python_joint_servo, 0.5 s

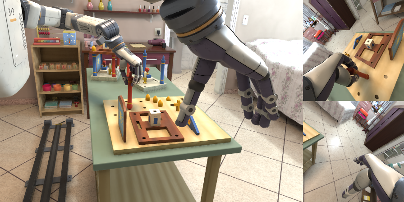R joints 5 110 -2 116 -89 51 -149, 484 -419 287, 0 0 -100, 100 0 0, 96, tips 15 -12 123, 21 106 124, 4 106 125, -13 107 122, -28 104 102. L joints 72 70 -82 128 60 -55 35, 467 210 138, 0 0 -100, -87 50 0, 12, tips 16 -32 124, 23 -60 125, 7 -58 126, -10 -40 65, -21 -39 59. Torso joints 672. Base. Camera 294 -704 439, 26 89 -38, 96 -26 5
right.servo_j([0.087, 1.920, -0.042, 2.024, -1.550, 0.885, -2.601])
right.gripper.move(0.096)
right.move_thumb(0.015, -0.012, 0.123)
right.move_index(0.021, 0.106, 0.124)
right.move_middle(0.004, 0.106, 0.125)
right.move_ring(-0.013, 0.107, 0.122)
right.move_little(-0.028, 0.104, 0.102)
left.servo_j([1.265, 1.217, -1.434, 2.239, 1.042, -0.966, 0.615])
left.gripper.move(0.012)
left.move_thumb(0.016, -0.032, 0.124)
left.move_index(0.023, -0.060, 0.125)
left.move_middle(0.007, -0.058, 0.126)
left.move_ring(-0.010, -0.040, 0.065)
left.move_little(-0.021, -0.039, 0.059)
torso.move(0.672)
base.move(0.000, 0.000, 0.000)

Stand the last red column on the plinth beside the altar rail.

left.servo_j([1.273, 1.218, -1.426, 2.244, 1.056, -0.977, 0.613])
left.gripper.move(0.000)
left.move_thumb(0.016, -0.039, 0.123)
left.move_index(0.023, -0.058, 0.125)
left.move_middle(0.006, -0.054, 0.124)
left.move_ring(-0.010, -0.041, 0.062)
left.move_little(-0.021, -0.040, 0.055)
